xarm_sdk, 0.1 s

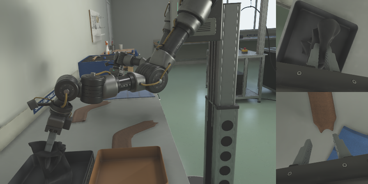R 521 -357 934, 32 28 -91, 67 -74 0, 50. L 642 528 960, 39 6 -92, 15 -99 0, 15. Base. Camera 338 1214 1321, 0 -96 -27, -100 1 -5
right.set_servo_cartesian([520.9, -356.7, 934.1, 179.9, -25.1, 42.0])
right.set_gripper_position(384)
left.set_servo_cartesian([642.2, 528.3, 959.9, 180.0, -23.3, 8.7])
left.set_gripper_position(113)
base.move(0.0, 0.0, 0.0)

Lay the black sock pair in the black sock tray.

right.set_servo_cartesian([520.8, -356.9, 934.3, 180.0, -25.1, 42.0])
left.set_servo_cartesian([642.4, 513.4, 943.7, 180.0, -22.8, 8.7])
left.set_gripper_position(59)
